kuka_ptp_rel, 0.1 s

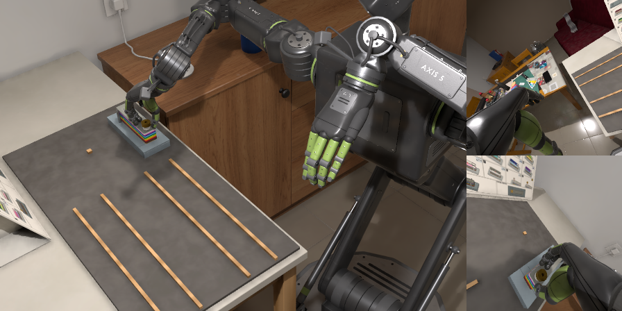R joints 77 105 -78 128 55 -93 98, 300 -531 929, 0 0 -100, 26 -97 0, 35, tips 14 22 124, 24 72 125, 7 72 125, -10 41 61, -21 39 57. L joints 131 35 -79 115 99 -101 80, 365 91 1190, 0 0 -100, -100 0 0, 96, tips 15 12 123, 21 -106 124, 4 -106 125, -13 -107 122, -28 -104 102. Torso joints 361. Base. Camera 1082 577 1945, -53 -54 -65, -67 74 -6

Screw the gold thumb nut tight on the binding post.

R: PTP_REL {A1 -0.07, A2 0.36, A3 0.00, A4 0.13, A5 -0.09, A6 0.76, A7 -1.25}
